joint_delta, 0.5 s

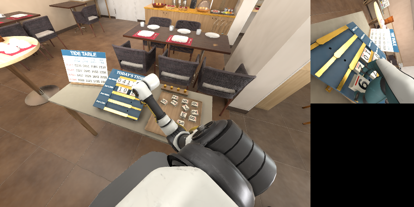R joints 16 15 113 13 -83 -34, 515 -313 144, 22 -37 -90, 86 51 0, 35, tips 15 22 124, 24 71 125, 7 71 125, -10 43 56, -22 42 51. Torso joints 359. Base. Head -40 50. Camera 64 -53 674, 47 -41 -78, -64 -77 2

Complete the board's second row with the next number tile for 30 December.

R491501480500529493485t502522494i499489497m499489496r500500500l500500500 E501500
